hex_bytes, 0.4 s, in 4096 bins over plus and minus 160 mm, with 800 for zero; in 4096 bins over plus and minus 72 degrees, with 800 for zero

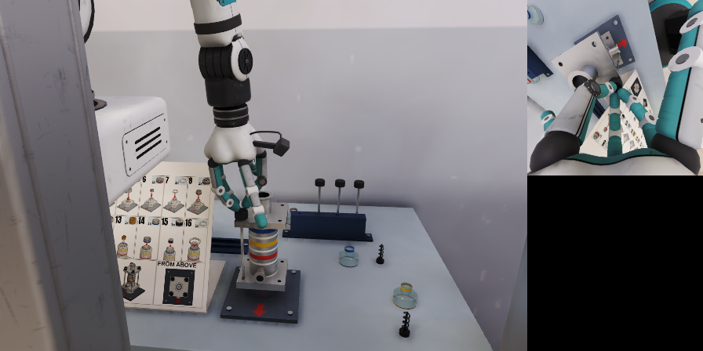R -46 292 677, 6 100 4, -100 6 -5, 6, tips 0 -10 147, 113 -36 129, 7 8 147, -7 9 147, -112 -36 130. Base. Camera 520, 0 34 94, 100 1 0

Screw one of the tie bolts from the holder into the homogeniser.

8088068738077FA51BF8D800800800800800800800800800800800800800800800800800800
